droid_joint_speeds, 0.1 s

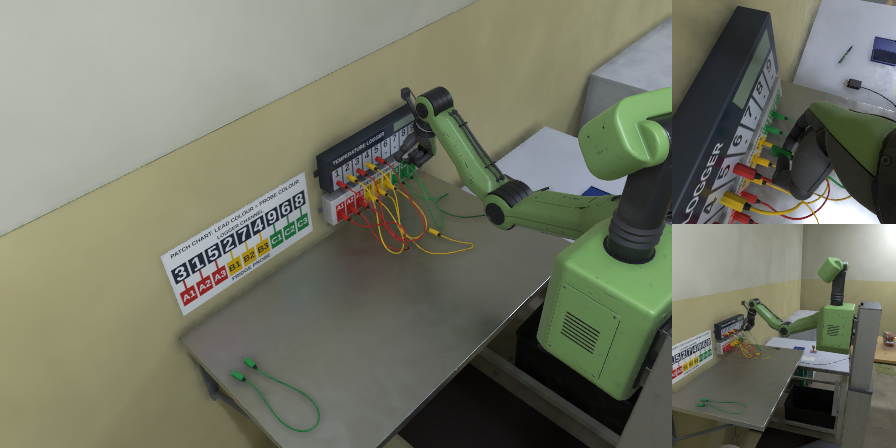R joints 61 3 68 -109 97, 713 -176 176, 36 56 -75, 7 -81 -58, 1, tips 19 35 106, 18 57 108, 6 45 62, -10 44 55. Torso joints 718. Base. Camera -185 671 1030, 63 -44 -65, -62 -78 -8

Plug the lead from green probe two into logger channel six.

[0.08, -0.02, -0.23, 0.21, -0.04, 1.00, 0.000, 0.000, 0.000, 0.000, 0.000, 0.000, 0.000, 0.000, 0.000, 0.000, 0.000, 0.000, 0.000, 0.000, 0.000, 0.00]
